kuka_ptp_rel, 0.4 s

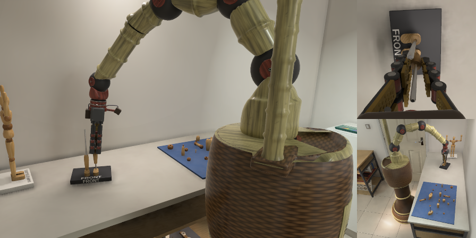R joints -4 32 46 59 8 39 -50, 710 68 947, 6 9 -99, 74 -67 -2, 17. Torso joints 377. Base. Camera -144 776 1341, 52 -82 -24, -84 -54 3

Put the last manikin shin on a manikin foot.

PTP_REL {A1 -0.04, A2 1.82, A3 0.35, A4 -0.81, A5 0.26, A6 -1.35, A7 -0.33}
GRIP(30.9)
